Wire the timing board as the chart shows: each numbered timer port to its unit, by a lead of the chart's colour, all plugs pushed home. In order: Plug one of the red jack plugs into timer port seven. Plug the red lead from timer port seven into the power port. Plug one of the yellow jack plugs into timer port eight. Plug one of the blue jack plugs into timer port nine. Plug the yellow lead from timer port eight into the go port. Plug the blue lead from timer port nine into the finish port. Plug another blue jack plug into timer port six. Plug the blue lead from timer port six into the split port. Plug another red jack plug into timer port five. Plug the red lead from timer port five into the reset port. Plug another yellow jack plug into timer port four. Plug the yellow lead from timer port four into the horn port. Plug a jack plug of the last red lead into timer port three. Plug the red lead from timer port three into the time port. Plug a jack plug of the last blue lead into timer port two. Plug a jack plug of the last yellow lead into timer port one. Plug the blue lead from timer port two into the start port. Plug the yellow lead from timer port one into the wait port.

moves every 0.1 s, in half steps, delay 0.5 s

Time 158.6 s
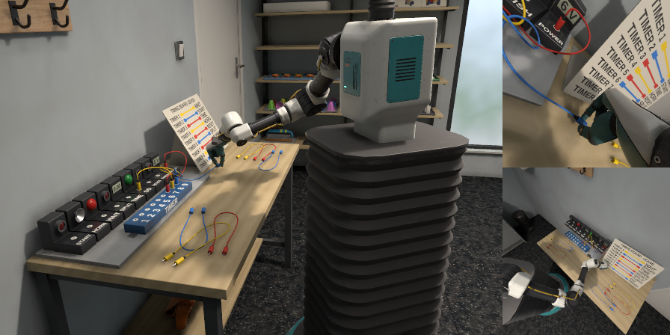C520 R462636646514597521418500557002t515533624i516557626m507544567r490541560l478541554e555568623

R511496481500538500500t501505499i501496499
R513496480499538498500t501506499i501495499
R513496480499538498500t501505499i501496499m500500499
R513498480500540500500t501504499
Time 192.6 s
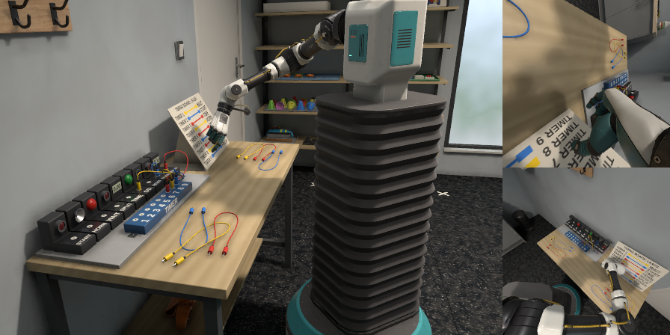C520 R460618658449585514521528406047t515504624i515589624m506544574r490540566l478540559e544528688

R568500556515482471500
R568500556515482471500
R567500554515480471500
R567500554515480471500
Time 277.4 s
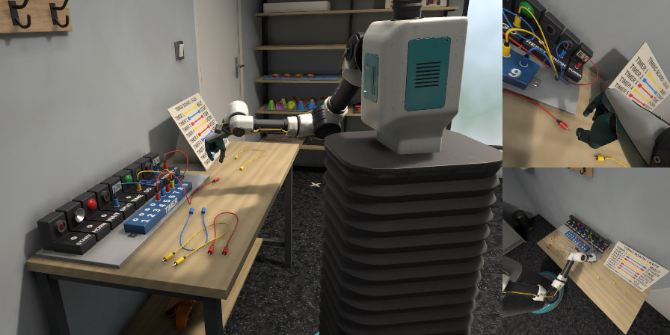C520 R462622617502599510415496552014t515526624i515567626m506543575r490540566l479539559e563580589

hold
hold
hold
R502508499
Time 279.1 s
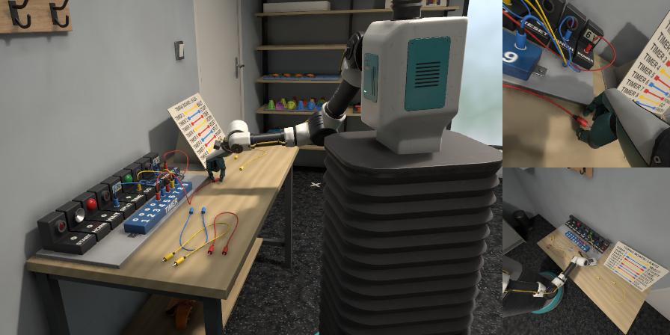C520 R462641618500600499418500557014t515526624i515567625m506543575r490540566l479539559e559584582

Rt500504500i501493500
Rt500504500i501492499
Rt500505500i501491499
Rt500501500i501496499
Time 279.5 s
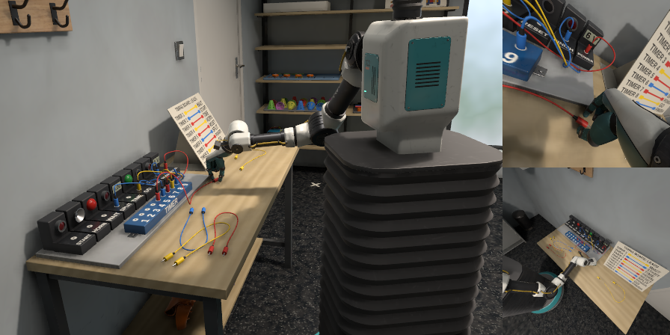C520 R461641618499600500418500557008t515531624i515564626m506543575r490540566l479539559e560584582

Rt500505498i501493498m500500499r500500499l500500499
Rt501509497i502489496m500500497r500500497l500500497
hold
Rt501510497m500500497r500500497
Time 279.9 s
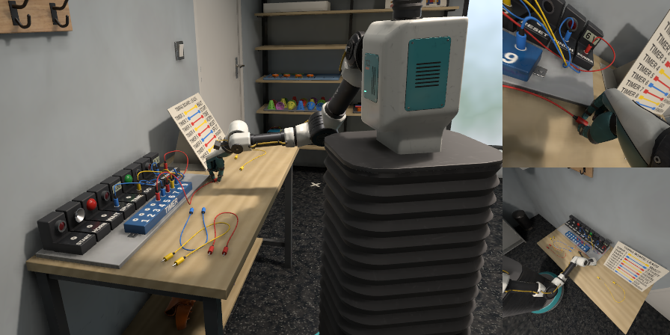C520 R461641618499600500418500557002t515534625i516559626m506543575r490540566l479539559e560584582

Rm500500497r500500497l501501498
Rm500500497l501501498
Rm500500497r500500497l501501498
R503500498m500500497l500500498
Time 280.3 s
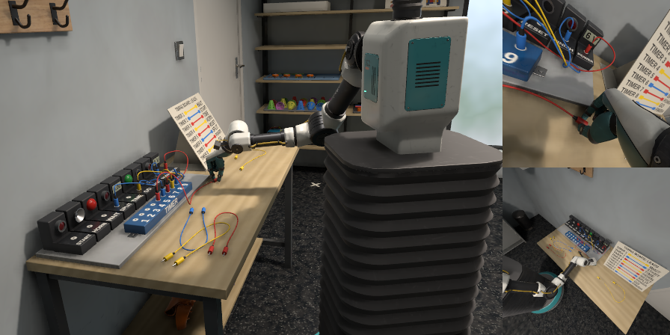C520 R461641618499600500418500557001t515535624i516558626m506544573r490540564l479539558e560584582

R505492496t501509497m500500497r500501497l500500498
R505482494
R505472491500506500500m500500497r500501498l500501498
R509470488500514500500
R510480487500524500500m500501497r500501498
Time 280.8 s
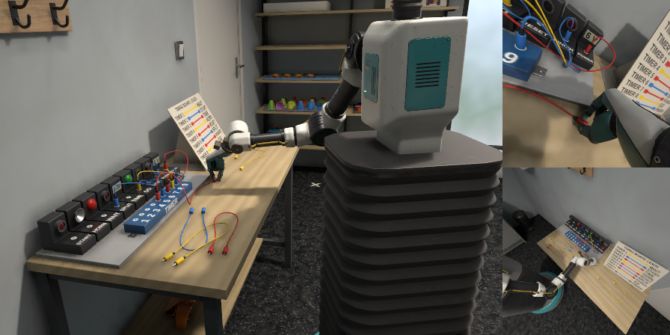C520 R461641618499600500418500557001t515535624i516558626m506544568r490540560l479540554e560584582

R511490484500534500500
R511496484500538500500
R509496485502538499500
R509498485502538499500
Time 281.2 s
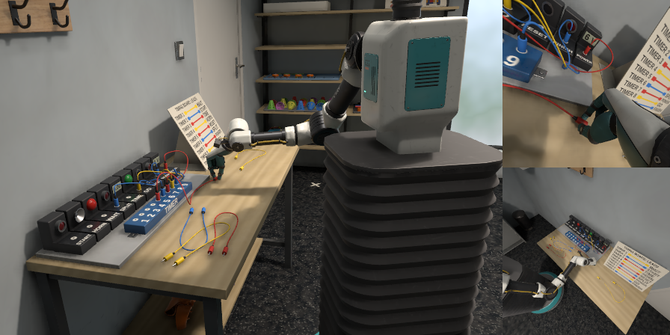C520 R462638617500600499419500558001t515535624i516557626m506544566r490541558l479541552e561584583

R511498484500538500500
R511496484500538500500
R509496485502538499500
R509496485502538499500
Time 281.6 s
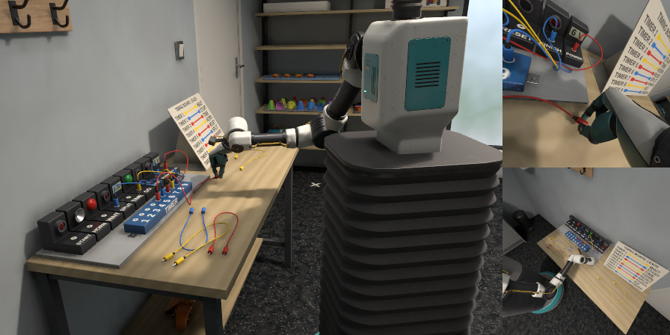C520 R465636614499600499437500577001t515535624i516557626m506545563r490542556l478541551e560587578

R511498484500538500500
R512496486500536500500
R512496486499536498500
R511496484499538498500
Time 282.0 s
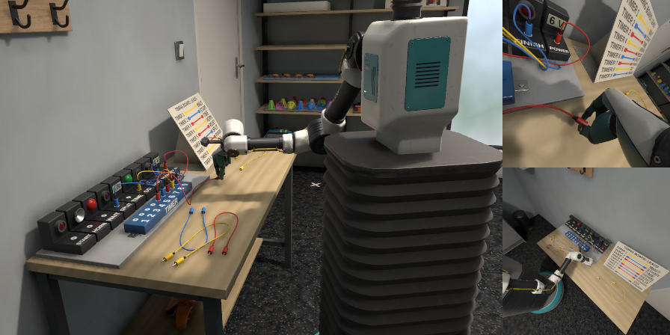C520 R466636611499600500458500591001t515535624i516557626m506545563r490542556l478541551e557589573

R511502484500534500500
R510510487502524499500
R509516488502514499500
R507518492
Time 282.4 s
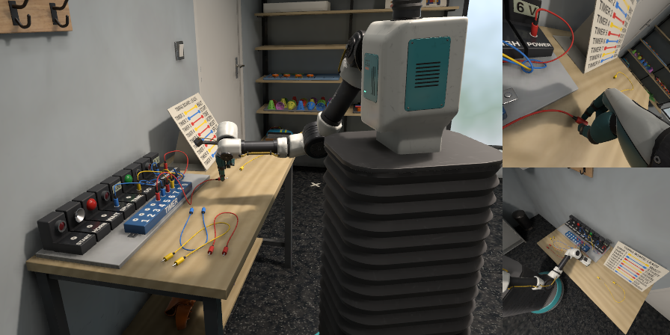C520 R468636608499600500489500599001t515535624i516557626m506545563r490542556l478541551e551590566

R505514494t501507498i501493498r499501500
R504508495t500502499i500498499r500501500
Rt500499500i500501500r500499500
Rt500497500i500503500r500499500
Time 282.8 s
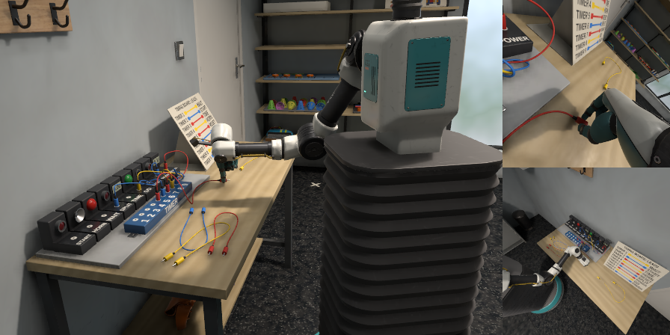C520 R470638606499600500509500600001t515535624i516557626m506545563r490542556l478541551e548590562

Rt500495500i499505500
Rt500491500i499511500m500499505r500500503l500499501
Rt500494500i499512500m500499504r500499504l500498505
Rt500497500i499512500m500499507r500499507l500499504
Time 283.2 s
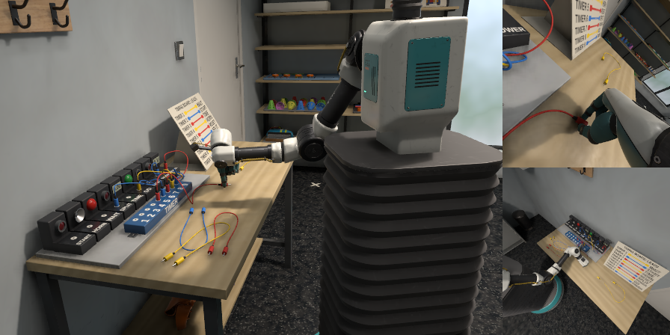C520 R471641604500600500512500599002t515534624i516558626m506545563r490543556l478541551e547591561

Rm500500504l500499503
Rm500501504r500500504l500500502
R503496500t500502500m500500505r500500503l501499504
R503486500t500506499i500495499m500500503r500500501l501500502
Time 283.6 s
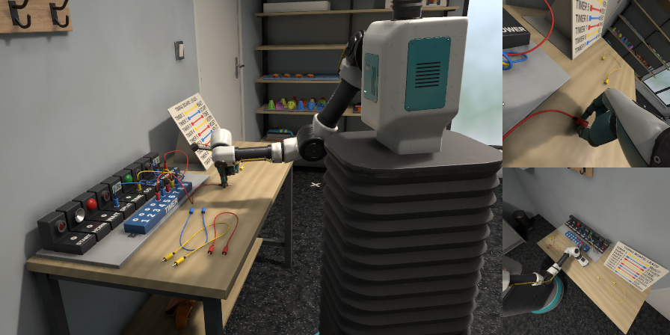C520 R471641604500600500512500599009t515529624i516561625m506545564r490541557l478541552e547591560

R502472499t501510498i501490498m500500498r500500497l501501498
R500454497m500500497r500500497l501500497
R502446496m500500497r500500497l501500498
R502452499t499494501i499504501m500500504r500500503l500499503
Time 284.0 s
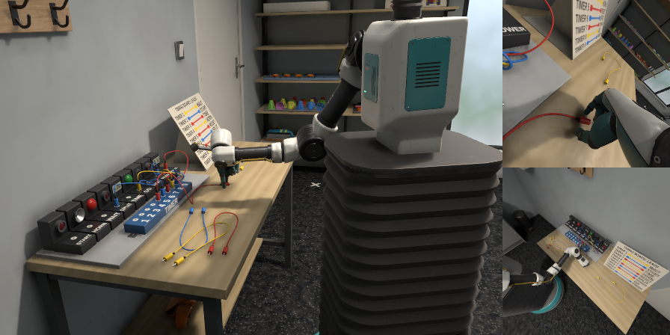C520 R471641604500600500512500599018t515526624i515572625m506544571r490540564l478539557e547591561

R503464500t499491502i499503502m500500502r500500502l500500502
R502478499m500500502r500500502l500500502
Ri500500501m500500502r500500502l500500502
hold
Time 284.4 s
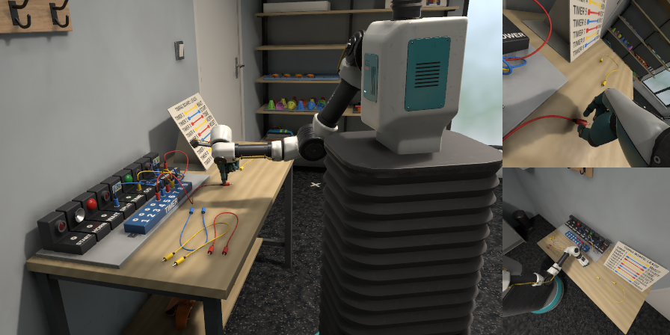C520 R471635604500600500512500599004t516535623i516564623m507544570r490540563l479539556e548590562

hold
R502496499t500499500i500502500
Rt500491502i499511502
Rt500481502i499521502
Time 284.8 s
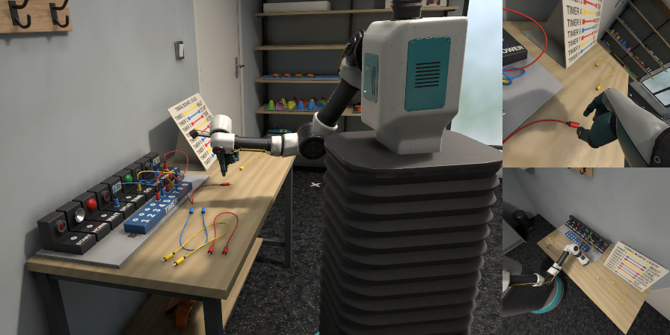C520 R471629604500600500512500599013t515527624i515567625m507544573r490540565l479539558e548590563

Rt500470500i499527500
Rt500471497i500522498
Ri501517496
Rt500490497
hold
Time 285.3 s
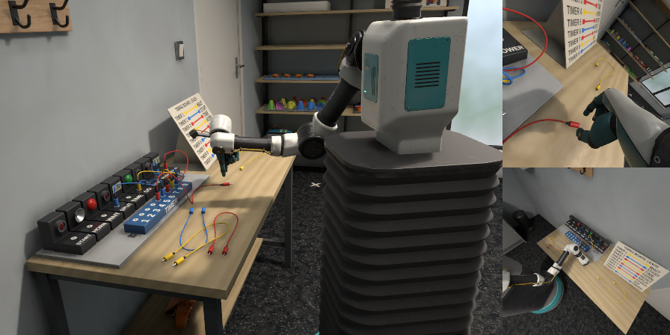C520 R471629604500600500512500599023t515521626i515575627m507544575r490540566l479539560e548590563

hold
hold
hold
hold
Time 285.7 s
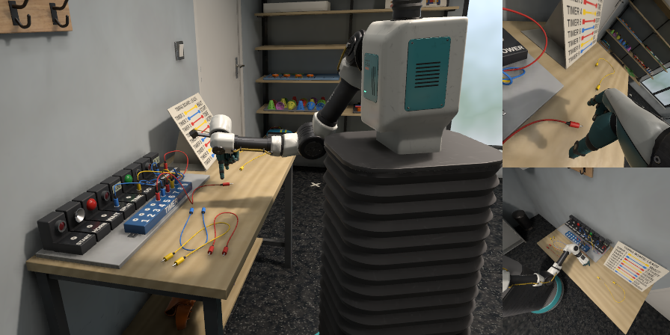C520 R471629604500600500512500599065t515492624i514600626m507543575r490540566l479539560e548590563

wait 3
R502496499498496501500t500506502i500497501
R503494498497490500500t500516501i500488501
R508494497496484501500t500517499i500488501
R509492495494476502500t500512496i500490496
R509492495494470502500t500509491i500491489
R509490495494466502500t501511484i501489482
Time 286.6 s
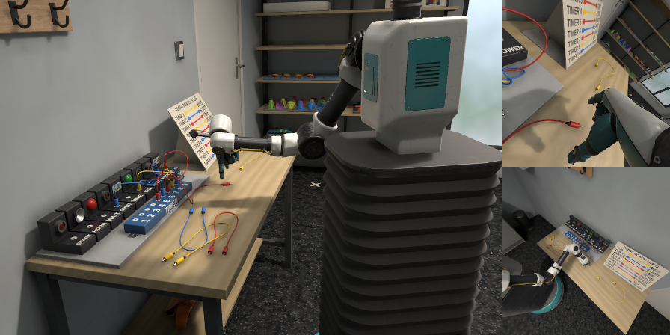C520 R471629604500600500511500599071t515488623i515603625m507543575r490540566l479539560e548590564

R512490496492464503500t501510487i501490486
R511490494491464502500t501511491i501490492
R511492494491464502500t501510497i501490499
R511492494491464502500t501506499
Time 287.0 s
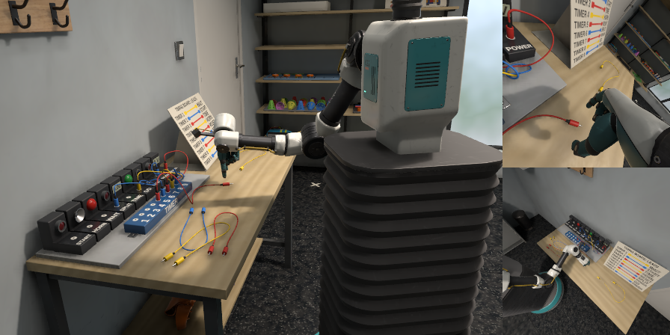C520 R472628604499600496497504600045t515506621i515588624m507543575r490540566l479539560e554590568

R511490494492464503500t501507500i501495500
R509490495492464503500t499499500i500499499m500500499
R509490495491464502500t499498499i500497498m500500498r500500498l500500498
R509490495491464502500t500501500i500498500m499500500r499500500l500500499
